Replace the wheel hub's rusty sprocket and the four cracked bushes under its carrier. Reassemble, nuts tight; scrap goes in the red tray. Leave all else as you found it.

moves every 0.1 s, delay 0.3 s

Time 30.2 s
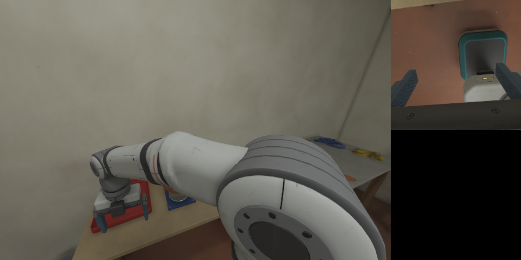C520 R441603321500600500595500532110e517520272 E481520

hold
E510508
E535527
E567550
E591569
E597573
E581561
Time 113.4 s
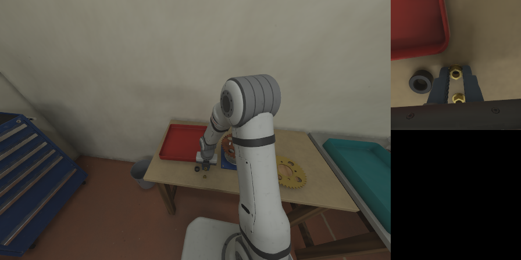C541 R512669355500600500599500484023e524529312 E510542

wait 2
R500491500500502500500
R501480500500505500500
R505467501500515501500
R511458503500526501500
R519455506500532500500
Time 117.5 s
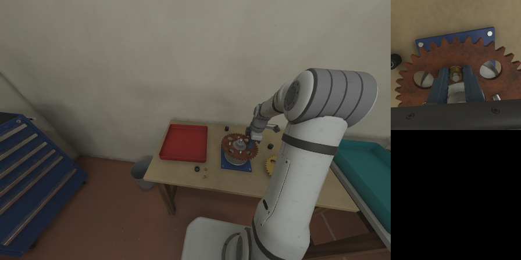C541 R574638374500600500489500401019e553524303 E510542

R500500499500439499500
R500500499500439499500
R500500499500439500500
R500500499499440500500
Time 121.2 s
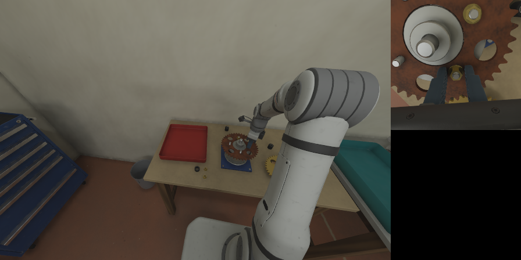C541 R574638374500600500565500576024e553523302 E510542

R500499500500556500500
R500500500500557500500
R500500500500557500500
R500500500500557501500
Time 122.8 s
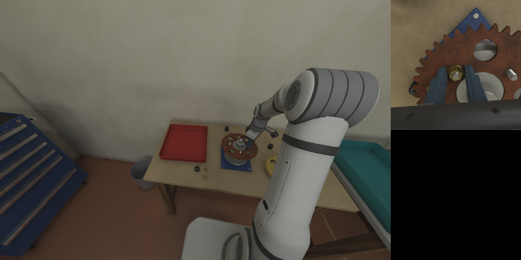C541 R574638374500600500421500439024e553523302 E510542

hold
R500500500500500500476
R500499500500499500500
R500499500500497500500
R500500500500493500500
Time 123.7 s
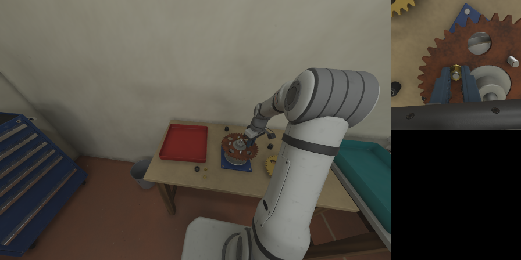C541 R574638374500600500414500449014e553523302 E510542

R500500500500440500500
R500500500500439500500
R500500500500439499500
R500500500500440499500
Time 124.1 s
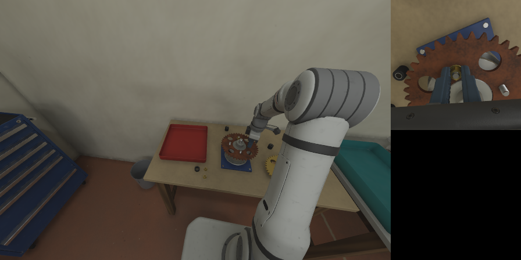C541 R574637374500600500466500406014e553523302 E510542

R500500500500440499500
R500500500500439499500
R500500500500439499500
R500500500499439499500
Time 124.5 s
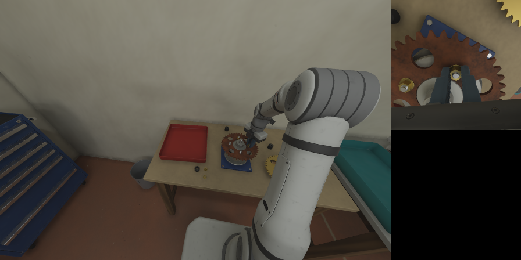C541 R574637374500600500542500409014e553523302 E510542

R500500500499439499500
R500500500500439499500
R500500500500440500500
R500500500500440500500
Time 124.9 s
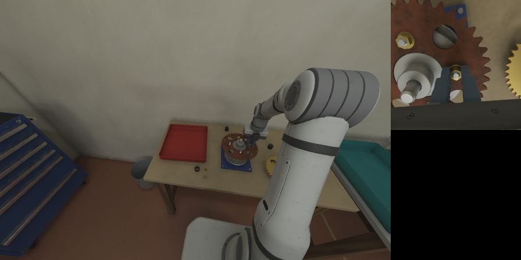C541 R574637374500600500599500488014e553523302 E510542

R500500500500439500500
R500500500500439499500
R500500500500440499500
R500500500500440500500
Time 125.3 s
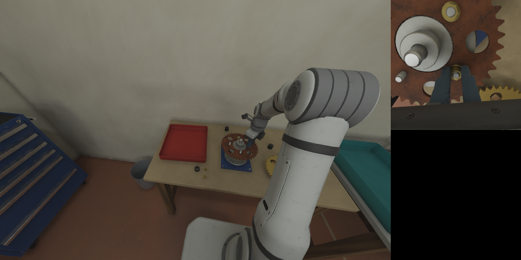C541 R574637374500600500572500570014e553523302 E510542

R500501500500439500500
R500501500500439500500
R500500500500439500500
R500501500500443499500
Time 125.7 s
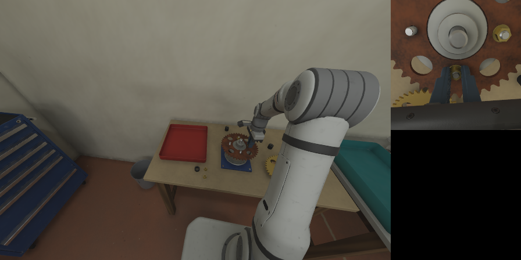C541 R574637374500600500491500600014e553523302 E510542

R500501500500464499500
R500501500500487500500
hold
hold
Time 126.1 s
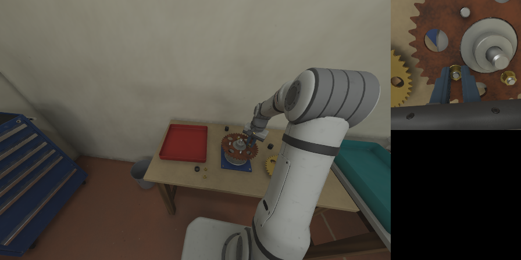C541 R574637374500600500420500560014e553523302 E510542

R500501500500501500510
hold
R500501500500504500500
R500500500500508500500
R500499500500518500500
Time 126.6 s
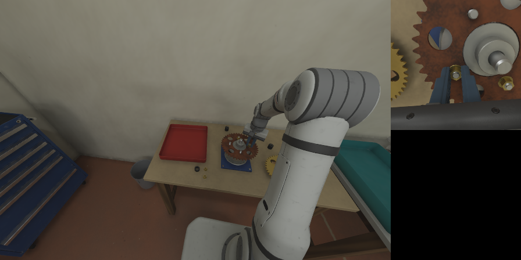C541 R574637374500600500417500556017e553523302 E510542

R500499500500530500500
R500500500500544500500
R500500500500554500500
R500500499500559500500
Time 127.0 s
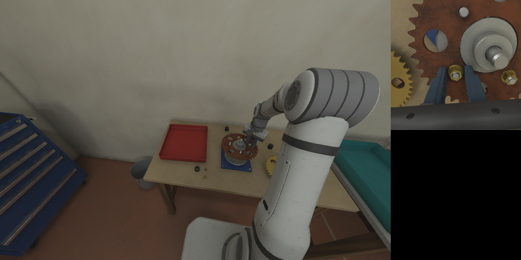C541 R574637374500600500430500571024e553523302 E510542

R500500499500561500500
R500500500500561500500
R500500500500561500500
R500500500501560500500
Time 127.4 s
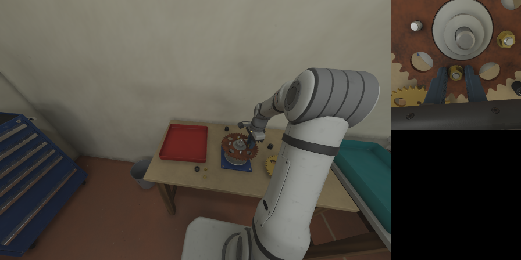C541 R574637374500600500502500600024e553523302 E510542

R500499500501560500500
R500499500500561501500
R500500500500561501500
R500500500500561500500
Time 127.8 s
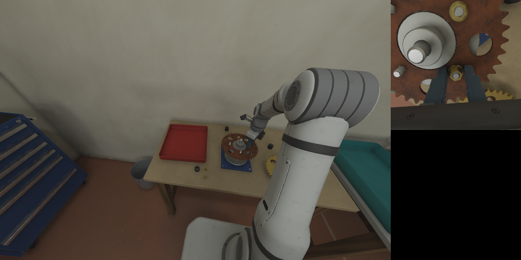C541 R574638374500600500579500561024e553523302 E510542

R500500500500560500500
R500500500500560500500
R500500500500561500500
R500499500500561500500
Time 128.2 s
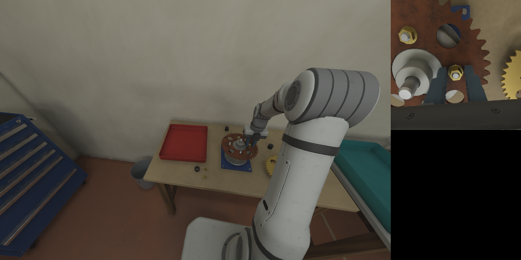C541 R574637374500600500599500487024e553523302 E510542

R500500500501561501500
R500500499501560501500
R500500499500560500500
R500499500500561500500
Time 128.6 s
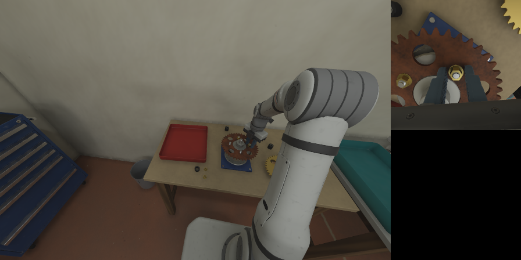C541 R574637374500600500542500409024e553523302 E510542

R500500501500561500500
R500500500500561500500
R500500500500556500500
R500500500500535500500
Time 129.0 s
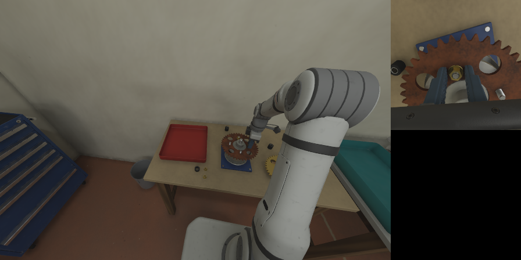C541 R574637374500600500455500411024e553523302 E510542

R500500500501513500500
hold
R500499499500500500500
hold
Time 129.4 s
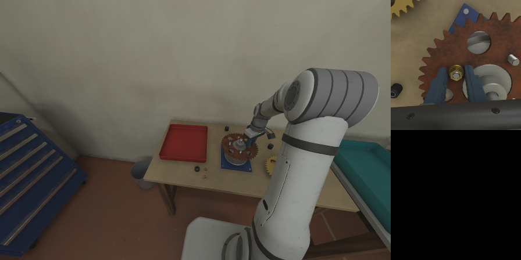C541 R574637374500600500411500454024e553523303 E510542

hold
R500500500500500500476
R500500500500499500500
R500500500500497500500
R500500500500493500500
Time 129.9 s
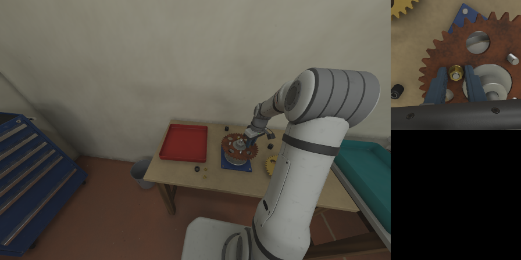C541 R574637374500600500410500456024e553523302 E510542

R500500500500482500500
R500500500500470500500
R500500500500456500500
R500500500500445500500
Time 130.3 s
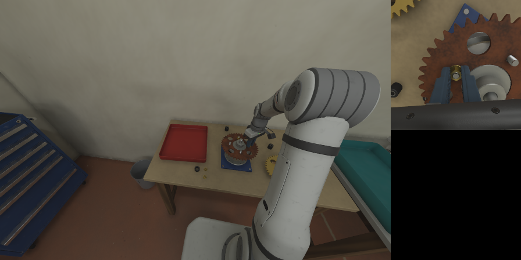C541 R574637374500600500412500452014e553523302 E510542

R500500500500441500500
R500500500500440500500
R500500500500439499500
R500500500500439499500
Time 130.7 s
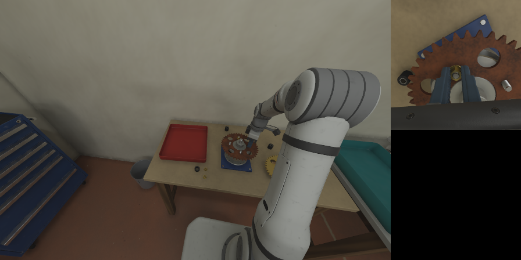C541 R574637374500600500456500410014e553523302 E510542

R500500500500439499500
R500500500500440500500
R500500499500440499500
R500500499500439499500
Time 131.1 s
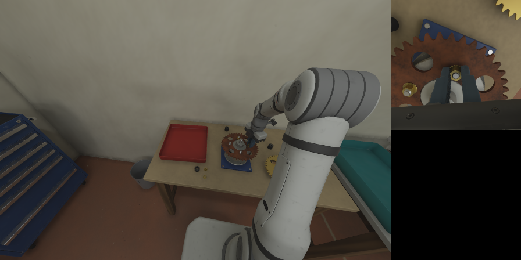C541 R574637374500600500532500405014e553523302 E510542

R500500499499439499500
R500500499499439499500
R500500499500439500500
R500500499500440500500
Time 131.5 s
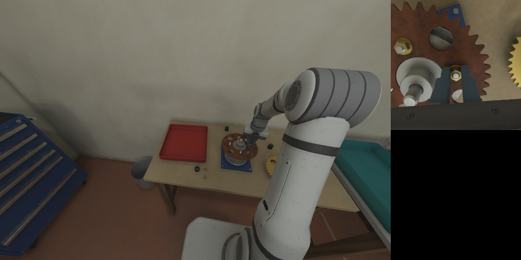C541 R574637374500600500597500476014e553523302 E510542

R500500500500440499500
R500500500500439499500
R501500500500439499500
R501500500500439499500
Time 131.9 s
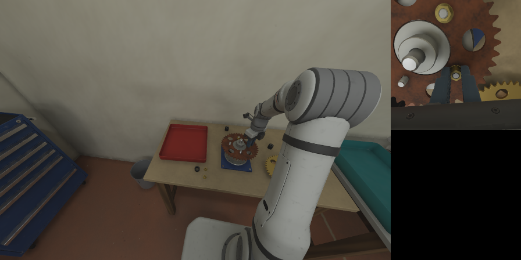C541 R574637374500600500579500561014e553523302 E510542

R501500500500439499500
R501500500500439499500
R501500500500440499500
R501500500500444499500
